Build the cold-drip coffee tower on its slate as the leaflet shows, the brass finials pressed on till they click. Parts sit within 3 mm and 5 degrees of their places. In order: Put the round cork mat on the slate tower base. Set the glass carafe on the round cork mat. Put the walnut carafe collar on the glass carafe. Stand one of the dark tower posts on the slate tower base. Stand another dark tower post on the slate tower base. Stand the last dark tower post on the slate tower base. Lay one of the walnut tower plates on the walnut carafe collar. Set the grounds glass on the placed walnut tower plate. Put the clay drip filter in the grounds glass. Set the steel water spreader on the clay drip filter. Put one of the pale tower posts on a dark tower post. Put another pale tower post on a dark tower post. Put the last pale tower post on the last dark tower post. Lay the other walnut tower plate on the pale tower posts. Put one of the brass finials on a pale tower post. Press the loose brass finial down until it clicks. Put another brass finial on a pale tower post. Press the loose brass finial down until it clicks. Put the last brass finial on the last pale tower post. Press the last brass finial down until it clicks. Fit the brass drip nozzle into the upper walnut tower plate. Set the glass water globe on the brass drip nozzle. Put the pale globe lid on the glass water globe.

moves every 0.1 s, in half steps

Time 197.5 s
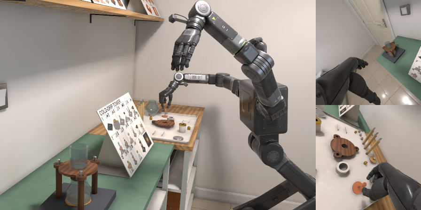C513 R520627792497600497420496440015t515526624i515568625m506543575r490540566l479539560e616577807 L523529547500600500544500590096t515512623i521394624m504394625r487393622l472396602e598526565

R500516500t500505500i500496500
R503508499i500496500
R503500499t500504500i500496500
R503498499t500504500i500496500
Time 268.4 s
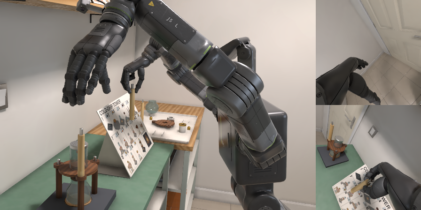C513 R478558570497600500405497469011t515532624i524559626m507557625r490543556l478542551e529548647 L468529404500600500544500590096t515512623i521394624m504394625r487393622l472396602e544526426

Ri497485494m499493497 B505535500
B503523500
B501510500
hold
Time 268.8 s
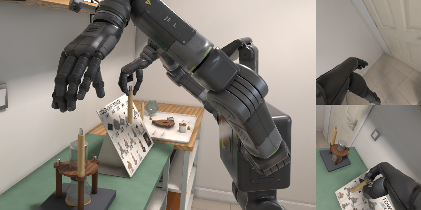C513 R477558563497600499405497469011t515532624i524559626m506557625r490543556l478542551e529548637 L467529396500600500544500590096t515512623i521394624m504394625r487393622l472396602e543526415

hold
hold
hold
hold
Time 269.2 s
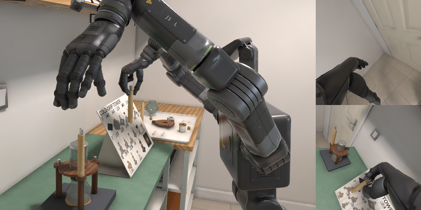C513 R477558564497600499405497469011t515532624i524559626m506557625r490543556l478542551e528548637 L467529397500600500544500590096t515512623i521394624m504394625r487393622l472396602e543526415

hold
hold
hold
R495498492
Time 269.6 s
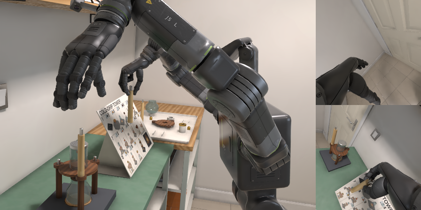C513 R477558563497600499405496469011t515532624i524559626m506557625r490543556l478542551e528548636 L467529397500600500544500590096t515512623i521394624m504394625r487393622l472396602e543526415

R483498476 L502498501
R466500455
R452500436500502500500
R439500418
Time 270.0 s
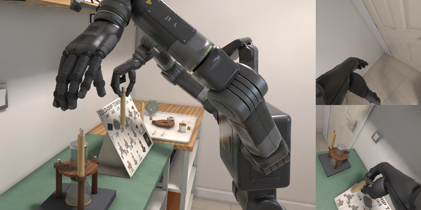C513 R469559553497600499405497470011t515532624i524559626m506557625r490543556l478542551e522546629 L467529397500600500544500590096t515512623i521394624m504394625r487393622l472396602e543526415

R434500410499504502500
R431502407e452480413
R431500407
R430498409499502502500
